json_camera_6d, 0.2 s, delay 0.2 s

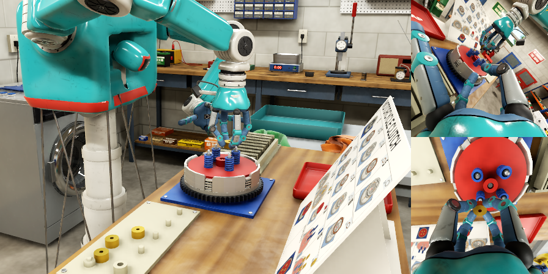R 54 10 888, -3 96 28, 95 -6 30, 19, tips 0 -15 122, 16 0 122, 0 17 122, -16 0 123. L 24 -41 1096, 27 26 -93, 3 -96 -26, 12, tips 0 13 123, 96 0 109, 0 -13 123, -93 0 111. Base. Camera 1242, 2 -96 -28
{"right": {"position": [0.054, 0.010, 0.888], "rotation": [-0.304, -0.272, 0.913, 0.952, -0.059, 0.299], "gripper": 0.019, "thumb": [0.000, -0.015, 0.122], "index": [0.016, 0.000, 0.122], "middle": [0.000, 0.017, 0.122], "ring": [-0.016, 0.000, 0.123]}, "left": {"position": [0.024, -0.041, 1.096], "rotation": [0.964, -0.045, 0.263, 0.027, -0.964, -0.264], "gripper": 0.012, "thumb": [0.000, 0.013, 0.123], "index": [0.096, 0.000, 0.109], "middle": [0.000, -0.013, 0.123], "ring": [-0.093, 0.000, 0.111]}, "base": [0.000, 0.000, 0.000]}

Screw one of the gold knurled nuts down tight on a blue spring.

{"right": {"position": [0.055, 0.013, 0.889], "rotation": [-0.300, -0.271, 0.915, 0.954, -0.061, 0.295], "gripper": 0.004, "thumb": [0.000, -0.005, 0.117], "index": [0.002, 0.000, 0.115], "middle": [0.000, 0.003, 0.115], "ring": [0.000, 0.000, 0.114]}, "left": {"position": [0.024, -0.041, 1.096], "rotation": [0.964, -0.045, 0.263, 0.027, -0.964, -0.263], "gripper": 0.012, "thumb": [0.000, 0.012, 0.123], "index": [0.096, 0.000, 0.109], "middle": [0.000, -0.013, 0.123], "ring": [-0.096, 0.000, 0.108]}, "base": [0.000, 0.000, 0.000]}
